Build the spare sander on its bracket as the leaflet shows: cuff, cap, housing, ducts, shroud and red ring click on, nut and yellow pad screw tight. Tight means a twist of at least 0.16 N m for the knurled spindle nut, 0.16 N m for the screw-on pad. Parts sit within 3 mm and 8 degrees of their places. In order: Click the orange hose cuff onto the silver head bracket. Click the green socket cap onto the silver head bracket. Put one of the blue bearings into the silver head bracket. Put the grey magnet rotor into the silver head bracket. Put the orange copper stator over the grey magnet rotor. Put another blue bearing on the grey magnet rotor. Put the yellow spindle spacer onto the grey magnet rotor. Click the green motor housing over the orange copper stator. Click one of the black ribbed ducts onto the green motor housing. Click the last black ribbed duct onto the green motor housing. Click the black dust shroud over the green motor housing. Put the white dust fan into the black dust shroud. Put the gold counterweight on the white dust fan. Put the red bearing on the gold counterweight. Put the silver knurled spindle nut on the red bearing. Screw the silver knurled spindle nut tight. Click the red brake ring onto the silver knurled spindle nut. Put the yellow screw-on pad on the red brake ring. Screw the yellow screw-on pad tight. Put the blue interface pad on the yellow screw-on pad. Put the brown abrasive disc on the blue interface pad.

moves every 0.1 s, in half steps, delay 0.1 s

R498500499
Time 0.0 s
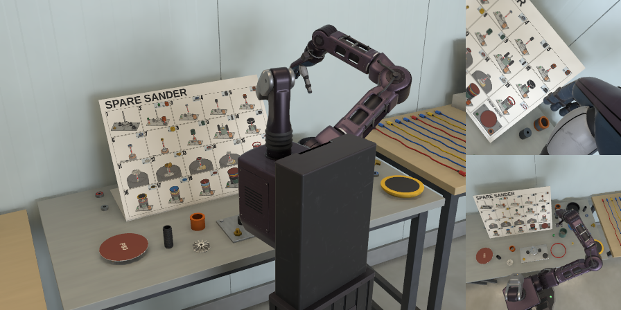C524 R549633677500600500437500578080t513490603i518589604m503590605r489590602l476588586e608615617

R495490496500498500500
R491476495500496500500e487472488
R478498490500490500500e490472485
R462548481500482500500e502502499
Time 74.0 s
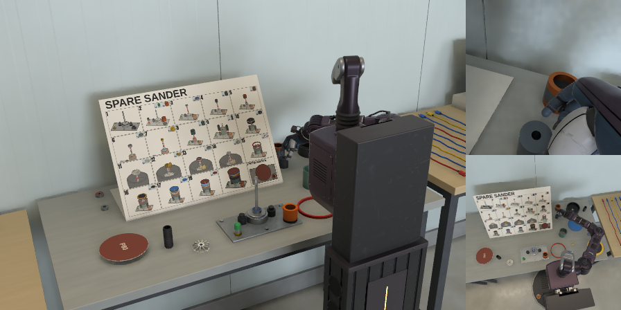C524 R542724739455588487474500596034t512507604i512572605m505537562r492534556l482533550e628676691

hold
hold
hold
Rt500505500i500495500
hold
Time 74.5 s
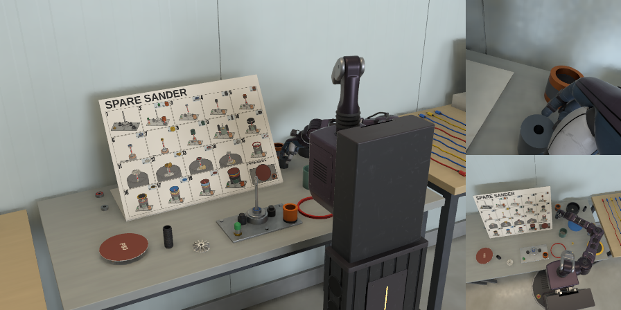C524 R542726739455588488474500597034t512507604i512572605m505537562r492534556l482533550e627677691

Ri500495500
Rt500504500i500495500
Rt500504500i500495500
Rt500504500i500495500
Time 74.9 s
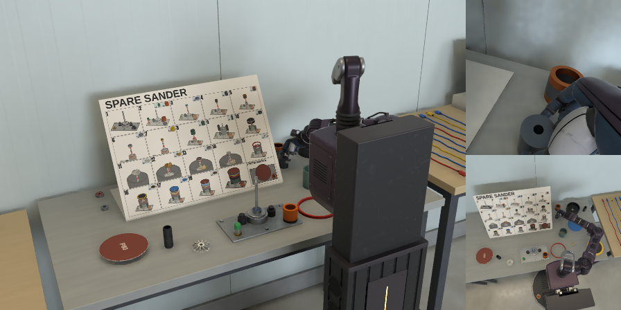C524 R542726739455588488474500597026t513512605i512566605m505537562r492534556l482533550e627677691

Rt500504500i500495500
Rt500504500i501500500
Rt500507499i501492499r500500499
Rt501515497i502483496m500500497r500500498l500500498
Rt502522494i503476493r500500497l501500498
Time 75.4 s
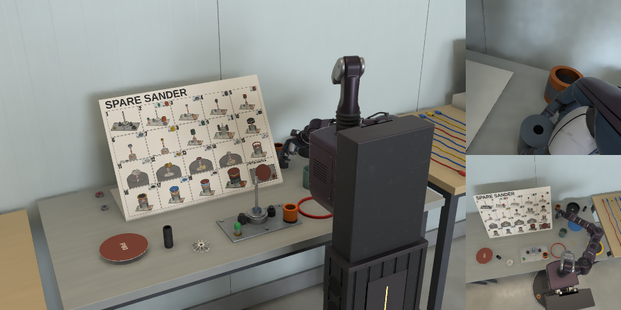C524 R542726739455588488474500597021t513516605i513563606m505537562r492534556l482533550e627677691

hold
Rt502523494i503477493m500500497r500500498l501501498
Rr500500498
Rm500500497r500500498l500500498
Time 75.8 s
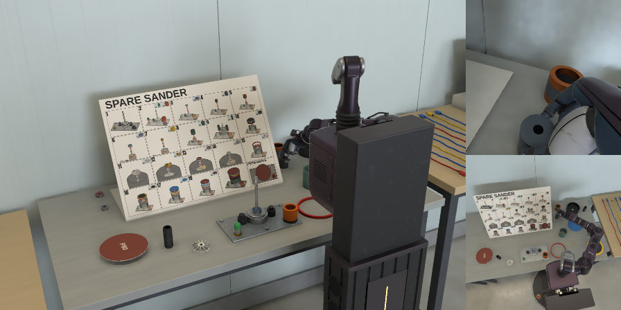C524 R542727739455588488474500597019t513517604i513561605m505537559r492534553l483533548e627677691

Rm500500497r500500498l500500498
R501490496
R501472496m500500498r500500498l500500498
R499442498
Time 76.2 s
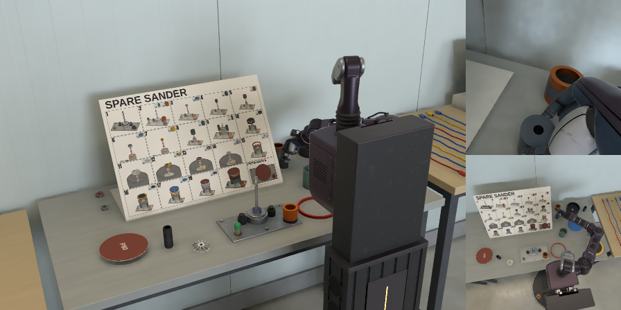C524 R542726739455588488474500597019t512517605i512561605m505537555r492533550l482533545e627677691

R499410498m500501498r500501498l500501498
R499388498
R499378498e509440505
R497378495
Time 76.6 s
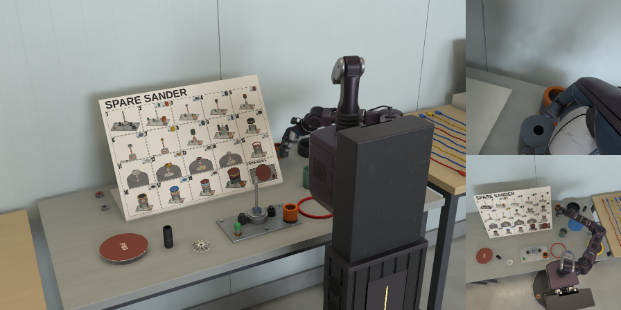C524 R542711739455588488474500597019t512517605i512561605m505538553r492534548l482534543e629671691

R498382493r500501499l500501499
R495392482500494500500
R489406466500488500500
R482426445500480500500
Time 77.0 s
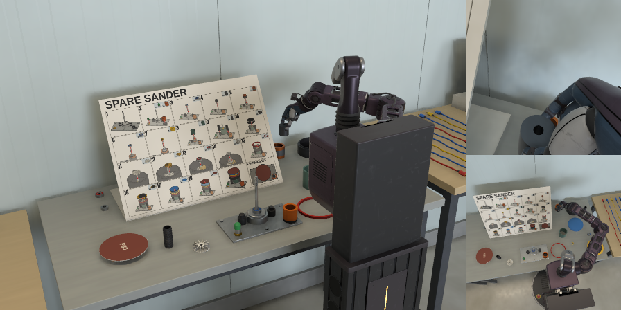C524 R542689738455588487473500596019t512517605i512561605m505538553r492535547l482535543e629660692

R476444427500474500500
R472460412500466500500e505478497
R469472400500462500500
R468476392500460500500
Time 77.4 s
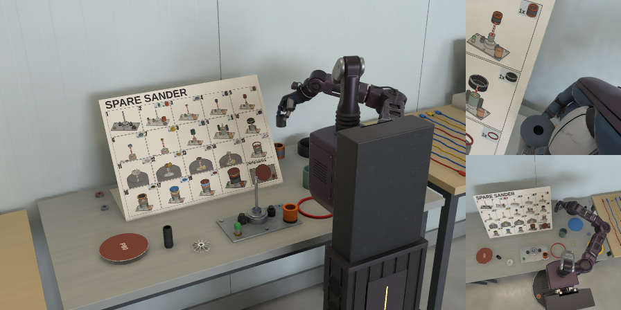C524 R538677725458588480457500590019t512517605i512561605m505538553r492535547l482535542e629655692

R465478387500460500500
R464482389498458499500
R464488389498458499500
R464494390498458499500
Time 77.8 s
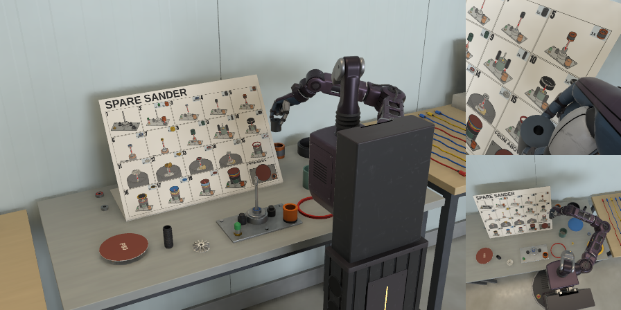C524 R531673703465589470434500575019t512517605i512561605m505538553r492535547l482535542e627653692

R464500389500460500500
R466508391500460500500
R466514391499460502500e457504507
R464518389498458501500e448504507
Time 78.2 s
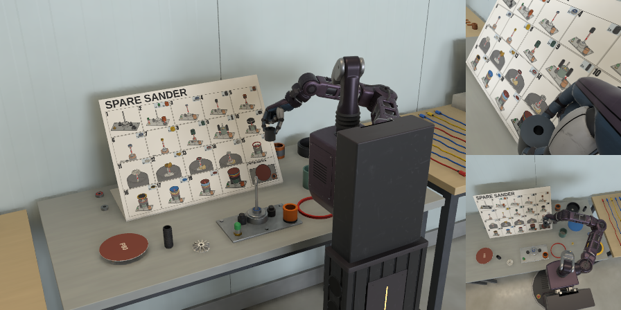C524 R525673681475589461416500554019t512517605i512561605m505538553r492535547l482535542e620653694

R464520389498458499500
R466520391500460500500
R466520391500462500500
R471516403500466500500
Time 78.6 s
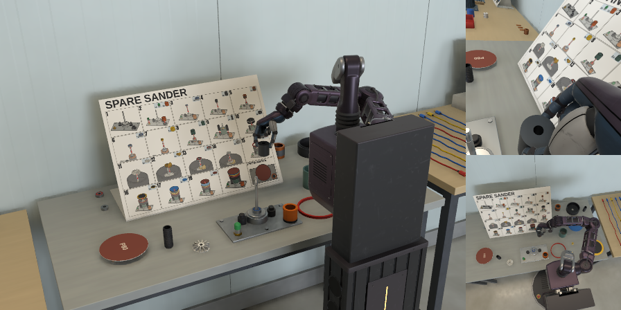C524 R518677660487589455404500528019t512517605i512561605m505538553r492535547l482535542e608655695

R478512430498474499500
R486506459498484499500
R495502482
hold
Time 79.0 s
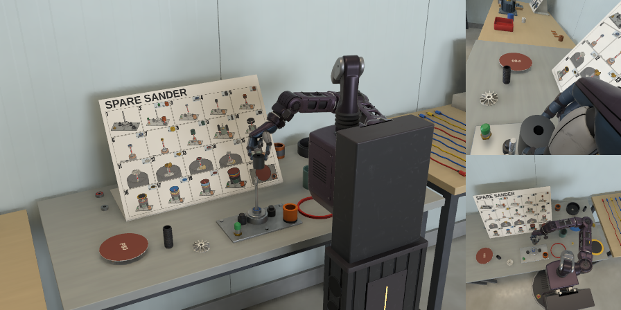C524 R514680645496588453401501510019t512517605i512561605m505538553r492535547l482535542e597657695

R501498498
hold
hold
R498500493
R495502486499500502500
